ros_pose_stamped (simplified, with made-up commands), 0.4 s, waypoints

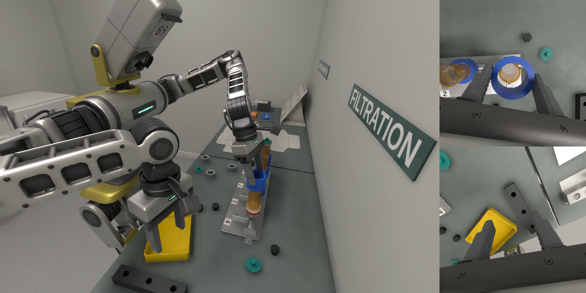R 351 -290 243, 0 0 -100, -25 -97 0, 55. L 484 -12 229, 33 -8 -94, -25 -97 -1, 58. Base. Camera 534 -532 594, -27 84 -46, 95 31 1
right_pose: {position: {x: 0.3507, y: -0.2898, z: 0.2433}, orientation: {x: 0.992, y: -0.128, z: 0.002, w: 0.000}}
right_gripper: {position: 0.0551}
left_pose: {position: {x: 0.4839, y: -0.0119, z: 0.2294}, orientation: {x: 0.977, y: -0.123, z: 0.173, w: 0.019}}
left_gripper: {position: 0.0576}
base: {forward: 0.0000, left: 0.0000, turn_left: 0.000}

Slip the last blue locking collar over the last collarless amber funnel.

right_pose: {position: {x: 0.3508, y: -0.2898, z: 0.2433}, orientation: {x: 0.992, y: -0.128, z: 0.001, w: 0.000}}
left_pose: {position: {x: 0.4841, y: -0.0101, z: 0.1810}, orientation: {x: 0.977, y: -0.123, z: 0.172, w: 0.022}}
left_gripper: {position: 0.0516}
